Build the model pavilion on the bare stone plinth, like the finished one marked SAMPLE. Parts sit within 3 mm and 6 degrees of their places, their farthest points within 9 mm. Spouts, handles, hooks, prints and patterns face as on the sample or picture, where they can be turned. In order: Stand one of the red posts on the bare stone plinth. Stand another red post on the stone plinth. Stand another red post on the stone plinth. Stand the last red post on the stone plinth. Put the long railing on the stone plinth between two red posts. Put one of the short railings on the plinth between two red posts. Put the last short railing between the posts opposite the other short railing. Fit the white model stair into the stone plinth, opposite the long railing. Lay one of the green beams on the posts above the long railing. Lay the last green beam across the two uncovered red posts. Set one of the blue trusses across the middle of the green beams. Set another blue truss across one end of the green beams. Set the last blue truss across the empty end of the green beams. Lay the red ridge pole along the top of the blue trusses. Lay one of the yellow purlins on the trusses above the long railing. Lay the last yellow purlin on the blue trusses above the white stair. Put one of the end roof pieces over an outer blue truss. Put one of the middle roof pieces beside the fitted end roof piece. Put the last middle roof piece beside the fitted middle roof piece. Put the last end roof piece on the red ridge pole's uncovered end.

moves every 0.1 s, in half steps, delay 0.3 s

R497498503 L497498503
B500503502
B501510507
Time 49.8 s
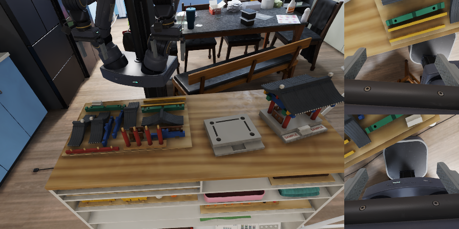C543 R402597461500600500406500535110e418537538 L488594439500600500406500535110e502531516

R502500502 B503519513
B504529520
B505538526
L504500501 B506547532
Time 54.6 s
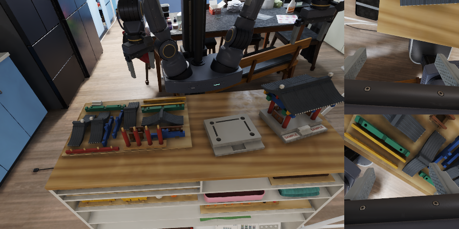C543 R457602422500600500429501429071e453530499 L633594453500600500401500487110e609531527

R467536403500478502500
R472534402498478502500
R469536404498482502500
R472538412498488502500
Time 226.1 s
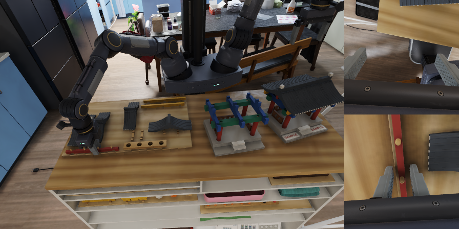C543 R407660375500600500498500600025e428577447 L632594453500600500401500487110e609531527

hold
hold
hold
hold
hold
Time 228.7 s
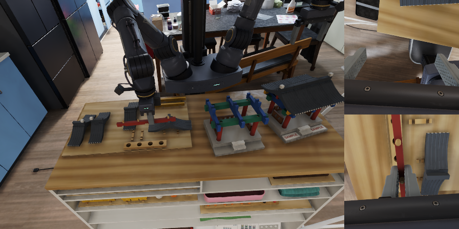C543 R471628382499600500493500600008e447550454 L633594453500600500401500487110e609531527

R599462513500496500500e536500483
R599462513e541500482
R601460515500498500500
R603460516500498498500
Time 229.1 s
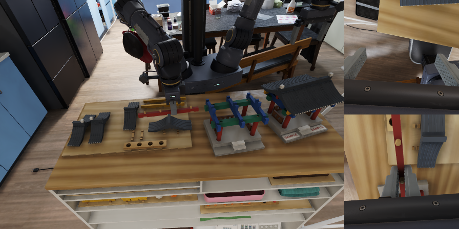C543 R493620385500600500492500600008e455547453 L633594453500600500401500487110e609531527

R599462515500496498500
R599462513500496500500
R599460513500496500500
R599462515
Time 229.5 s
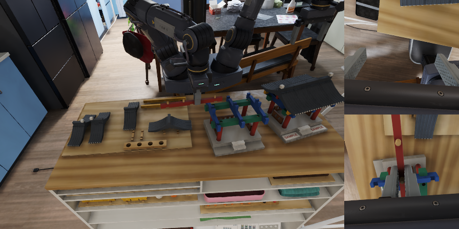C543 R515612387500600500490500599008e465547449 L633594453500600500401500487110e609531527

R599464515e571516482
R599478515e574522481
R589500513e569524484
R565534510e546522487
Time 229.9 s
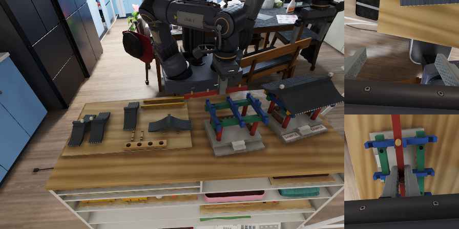C543 R539603390500600500487500599008e483549444 L633594453500600500401500487110e609531527

R540562506e521520486
R516566503e503516486
R502552502
R497532503
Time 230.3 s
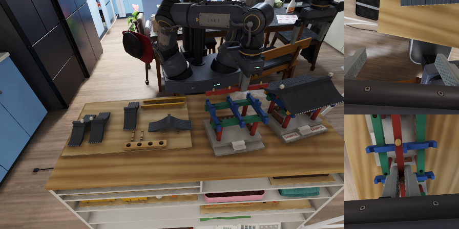C543 R553607392500600500487500599008e492553442 L633594453500600500401500487110e609531527

R497520503
R498508502
hold
hold
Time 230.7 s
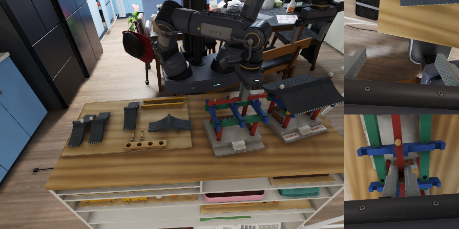C543 R555617392500600500487500599008e492555440 L633594453500600500401500487110e609531528

hold
hold
hold
R495498503
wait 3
R498504502
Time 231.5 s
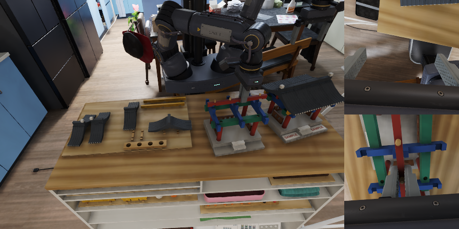C543 R555618392500600500487500599008e492555439 L633594453500600500401500487110e609531528

R498512502
R496514501
R497514503
R497512503
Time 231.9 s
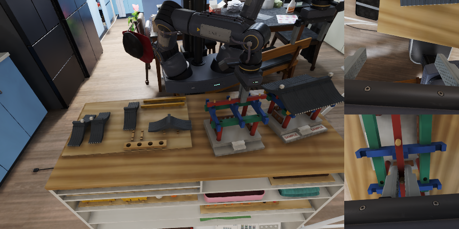C543 R554619392500600500487500599008e492555439 L633594453500600500401500487110e609531527

R498508502
R498506502
R498506502
hold
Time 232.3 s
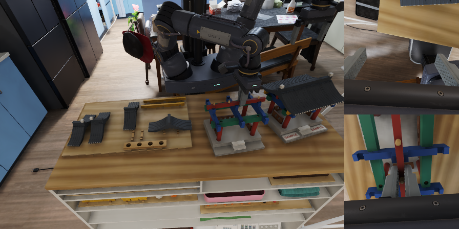C543 R554622392500600500487500599008e492556439 L633594453500600500401500487110e609531527

hold
R498500502498500500510
hold
hold
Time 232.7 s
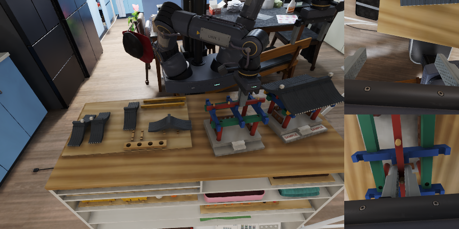C543 R554623392500600500487500599008e492556439 L633594453500600500401500487110e609531527

hold
hold
hold
hold
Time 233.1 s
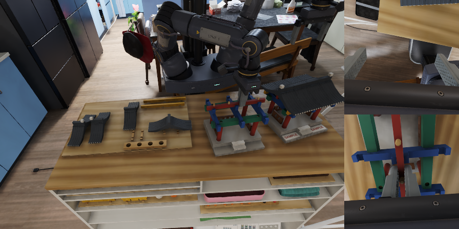C543 R554623392500600499487500599012e491556439 L633594453500600500401500487110e609531527

hold
R498484502
R498472502
R497462503
R497460503500500500507
R487464512
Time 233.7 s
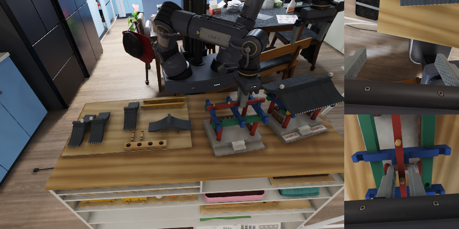C543 R554622392500600500487500599018e491555439 L633594453500600500401500487110e609531527

R473472521
R449492540e444472521
R431512557
R421526563500502500500
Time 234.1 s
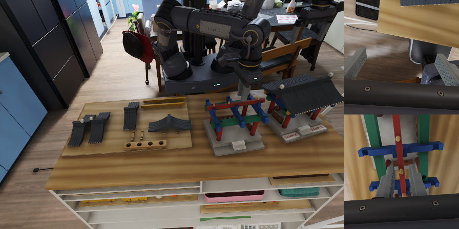C543 R554615393500600500487500599025e491553441 L633594453500600500401500487110e609531528

R421530565500504500500
R421532565502506500500
R421534565502504500500
R421534565500504500500
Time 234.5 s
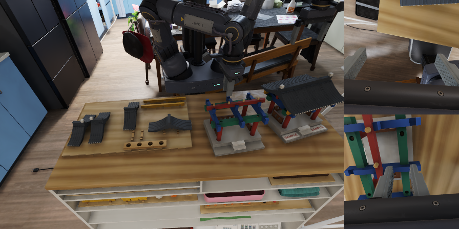C543 R540616403500600499488501599025e477546448 L633594453500600500401500487110e609531527

R421534565500504500500
R421534565502504500500
R421534565502504500500
R419534565500506500500
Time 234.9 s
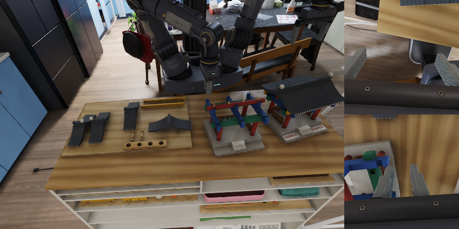C543 R524624417500600499491501600025e464539461 L633594453500600500401500487110e609531527

R421534565500506500500
R423534565502504500500
R423534563502504500500
R423534563500504500500
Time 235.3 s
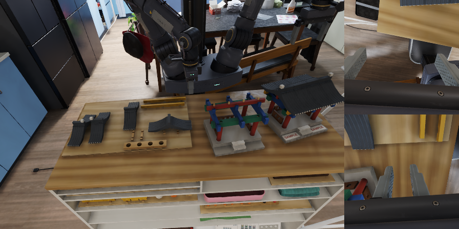C543 R507631431500600499495501600025e456534476 L633594453500600500401500487110e609531527

R430530559
R447524546
R463520531
R475516519
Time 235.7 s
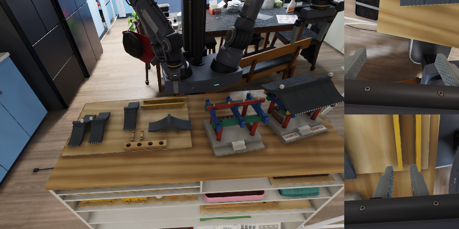C543 R491639444500600500498500600025e452531492 L633594453500600500401500487110e609531527

R485510511
hold
hold
hold
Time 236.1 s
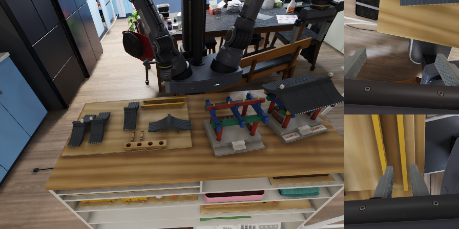C543 R482644452500600500498500600025e453530500 L633594453500600500401500487110e609531527

hold
R500500500
hold
R500500500
R500500500
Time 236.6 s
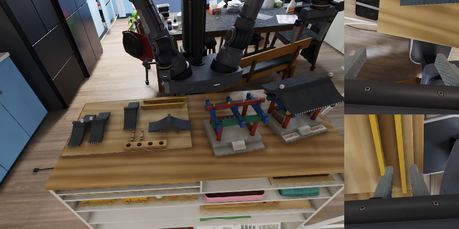C543 R481644452500600500498500600025e453530500 L633594453500600500401500487110e609531527

hold
hold
R500510502
R500524502
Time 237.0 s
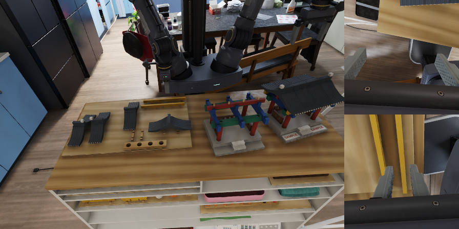C543 R482644452500600500498500600025e453531499 L633594453500600500401500487110e609531527

R500544502
R498556502
R500554502
R500542502e489518445
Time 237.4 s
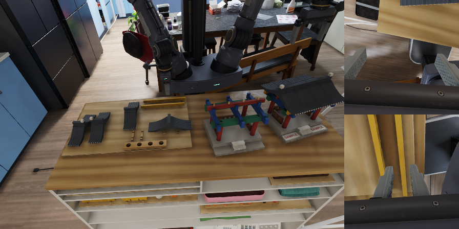C543 R482648452500600500498500600025e452531496 L633594453500600500401500487110e609531527

R499526504e491514463
R499514504
R500506500
hold
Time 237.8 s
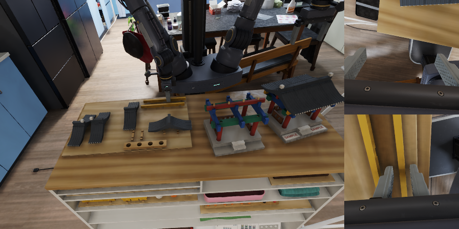C543 R482659452500600500498500600025e450535481 L633594453500600500401500487110e609531527

hold
R500498502500500500474
hold
hold
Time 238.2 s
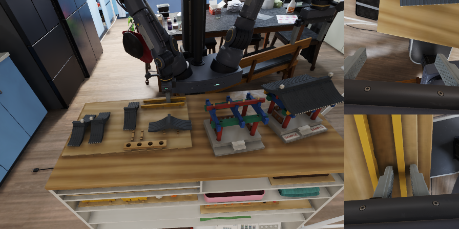C543 R482660452500600500498500600025e450535479 L633594453500600500401500487110e609531527

hold
hold
hold
hold
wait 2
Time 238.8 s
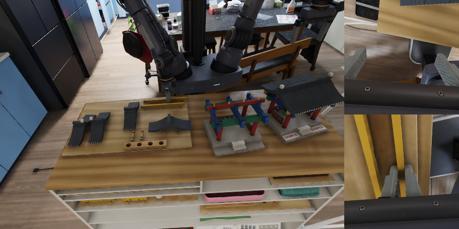C543 R482660452500600500498500600009e450535479 L633594453500600500401500487110e609531527

hold
R500492502
R500482502
R505462497
R516446491
R539438480
R560438466500498500500
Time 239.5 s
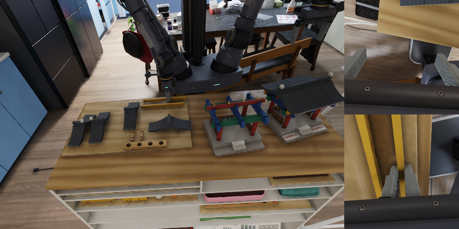C543 R482658452500600500498500600009e450534482 L633594453500600500401500487110e609531527

R575448456
R582458452500496500500
R584464450500494500500
R584464450
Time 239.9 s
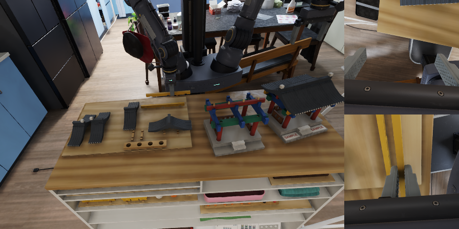C543 R489646447500600500498500600009e452532488 L633594453500600500401500487110e609531527

R584466450500496498500
R584466450500494498500
R584466452498494500500e536522436
R584464452498496500500
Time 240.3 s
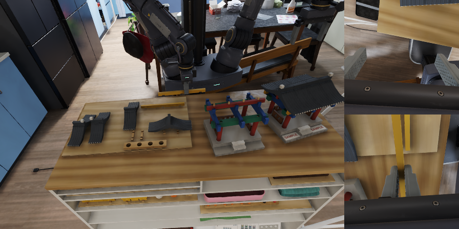C543 R507638436499600500495500600009e455535475 L633594453500600500401500487110e609531527

R582464452498496500500
R582464452498496500500
R584466452500494500500
R582468452
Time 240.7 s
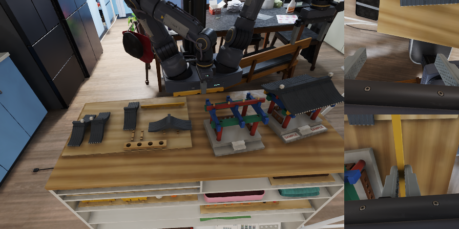C543 R525630425500600500491500600009e464539461 L633594453500600500401500487110e609531527

R570476458
R556484467
R535496479
R521506488
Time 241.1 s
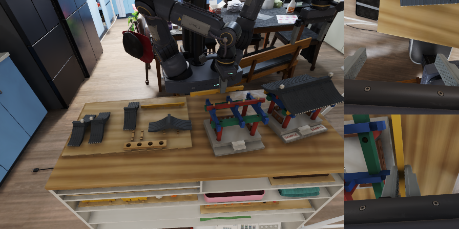C543 R543623415499600501488499599009e477544450 L633594453500600500401500487110e609531527

R507510495e505510487
R500510500e498508491
R498506502
hold
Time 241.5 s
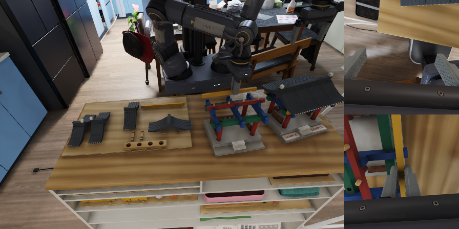C543 R552622409499600500488500599009e485548446 L633594453500600500401500487110e609531527

hold
hold
hold
hold
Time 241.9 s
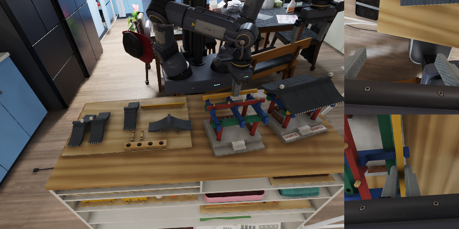C543 R553624409499600500488500599009e485549445 L633594453500600500401500487110e609531527

R495498503
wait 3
R497506503500498498500
R497512503502498498500
R497514503
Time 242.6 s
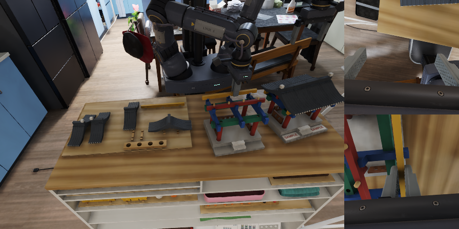C543 R552624409499600500488500599009e485549445 L633594453500600500401500487110e609531527

R498514502500500500500
R498512502
R498510502
R498508502
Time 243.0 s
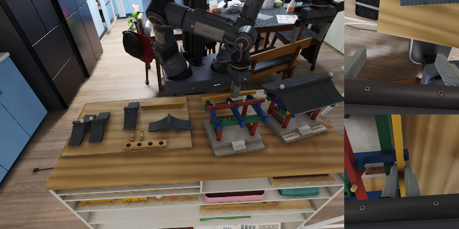C543 R552626409500600501487499599009e485549444 L633594453500600500401500487110e609531527

R498506502
hold
hold
R498500502500500500510
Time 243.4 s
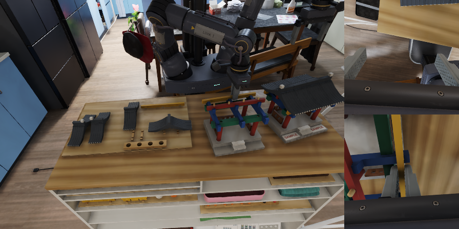C543 R552629409500600501487499599009e485550444 L633594453500600500401500487110e609531527

R498500502500500500509
hold
hold
hold
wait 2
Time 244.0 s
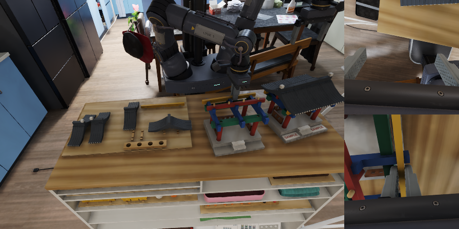C543 R552629409500600501487499599017e485550444 L633594453500600500401500487110e609531527

hold
R498484502
R498470502
R499464504
R495468505498500500508
R475468511
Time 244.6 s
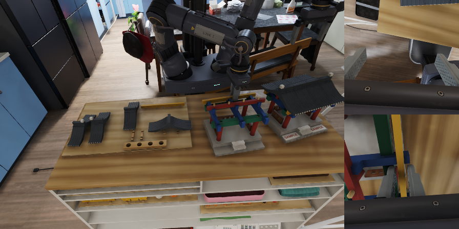C543 R552628409500600501487499599018e485550444 L633594453500600500401500487110e609531527

R448472522500500500500
R423494535e436474531
R408518540500504500500e427476538
R401532542500506500500
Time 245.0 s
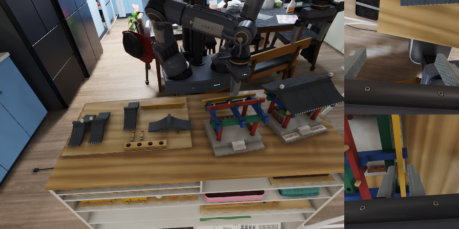C543 R551621410500600500487500599018e483547447 L633594453500600500401500487110e609531527

R401536544500506500500
R401538544500506500500
R403536543500506500500
R403536543500506500500
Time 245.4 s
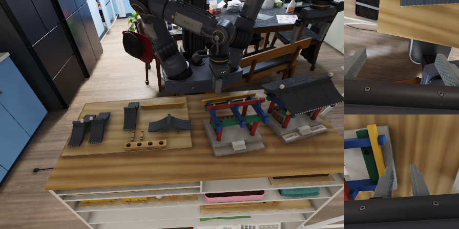C543 R530624419500600500490500599026e465540459 L633594453500600500401500487110e609531527

R403536543500504500500
R403536543502506502500
R403536543502506502500
R405536541500506500500
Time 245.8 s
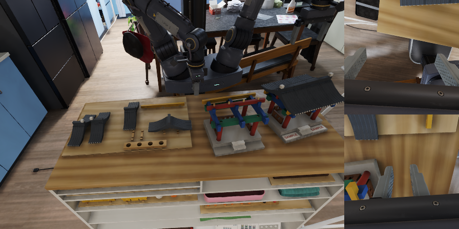C543 R512631427500600500494500600026e457536469 L633594453500600500401500487110e609531527

R412534539
R429526534500502500500
R450518524
R468510514
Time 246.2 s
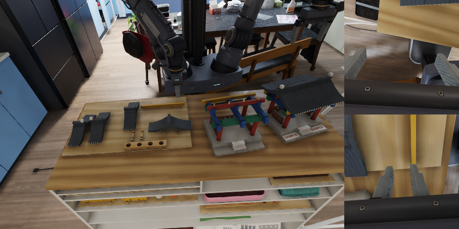C543 R492639435500600500498500600026e452533483 L633594453500600500401500487110e609531527

R480506508
R491502506
hold
hold
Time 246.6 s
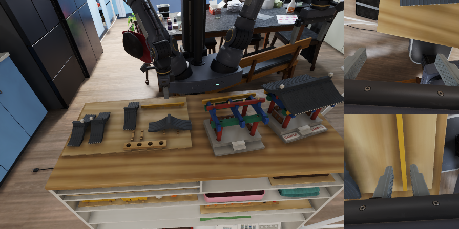C543 R480644441500600500499500600026e451532490 L633594453500600500401500487110e609531527

hold
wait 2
R502500500
hold
hold
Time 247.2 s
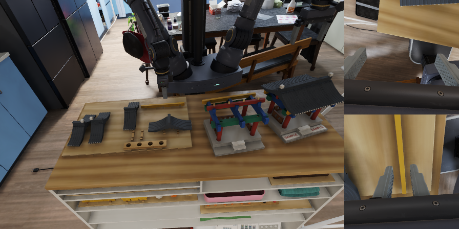C543 R479644441500600500498500600026e451532491 L633594453500600500401500487110e609531527

hold
R500510502
R500524502
R498544502
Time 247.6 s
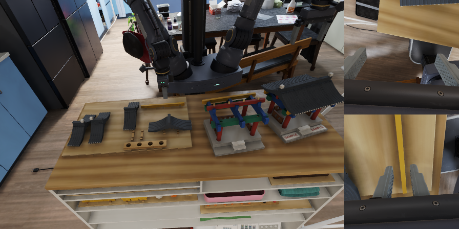C543 R479644441500600500499500600026e451532491 L633594453500600500401500487110e609531527

R498556502
R500552502e487522444
R500540502
R500526502
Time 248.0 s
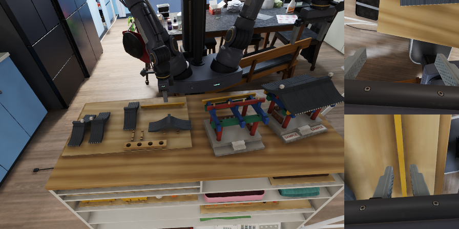C543 R479651441500600500499500600026e450533485 L633594453500600500401500487110e609531527

R500516502
R500506502
hold
hold
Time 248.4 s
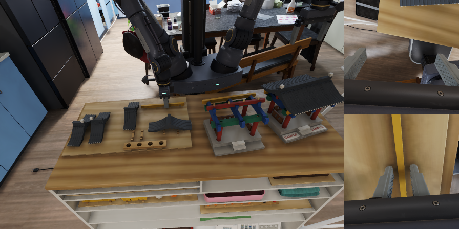C543 R479659441500600500499500600026e448537476 L633594453500600500401500487110e609531527

R500498502500500500474
hold
hold
hold
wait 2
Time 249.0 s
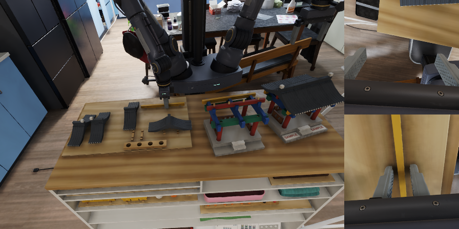C543 R479660441500600500499500600026e448538475 L633594453500600500401500487110e609531527

hold
hold
R500486502
R500470502
R500444500
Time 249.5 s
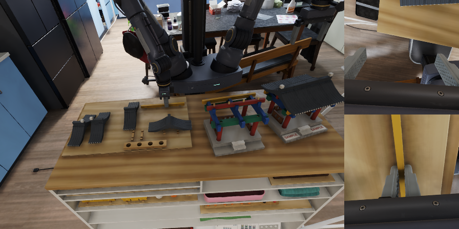C543 R479660441500600500499500600008e448538475 L633594453500600500401500487110e609531527

R505420497
R517408487
R534410474
R551426460
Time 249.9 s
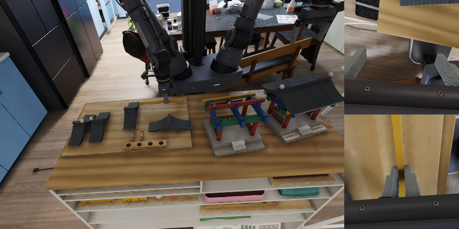C543 R479651441500600500499500600008e449535481 L633594453500600500401500487110e609531527

R565440446500498500500
R572456440
R574464438500496500500
R575466436
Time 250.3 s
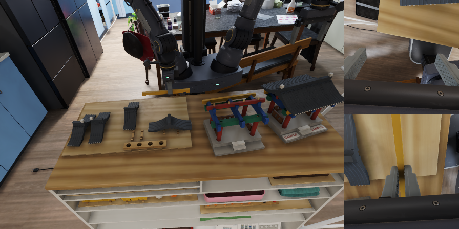C543 R488634434500600500498500600008e451532490 L633594453500600500401500487110e609531527

R575464436498496500500e520524423
R574464438498496500500
R576464438498496500500
R576464438498496500500
